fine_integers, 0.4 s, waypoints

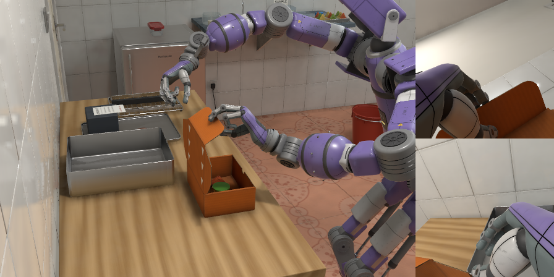R 705 13 231, -14 72 -68, 98 18 -1, 22, tips 15 28 124, 24 65 125, 6 65 125, -10 40 66. L 616 206 232, 98 -11 -15, -14 11 -98, 21, tips 15 -29 125, 23 -66 125, 6 -65 125, -10 -40 66. Base. Camera 743 1392 752, -8 -90 -43, -100 9 0
70506,1252,23080,-15510,-18600,-6709,2152,1510,2846,12443,2362,6490,12492,594,6504,12541,-1004,4022,6575,61643,20631,23185,-11792,14496,-11415,2100,1528,-2935,12470,2317,-6595,12507,621,-6475,12522,-992,-4020,6622,0,0,0

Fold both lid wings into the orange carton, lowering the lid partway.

70517,1245,23056,-15510,-18627,-6702,2169,1511,2853,12443,2364,6547,12472,593,6519,12547,-1005,4023,6566,59792,20346,25292,-11782,14490,-11420,2298,1541,-2782,12469,2363,-6594,12508,618,-6473,12539,-990,-4028,6581,8,-5,1
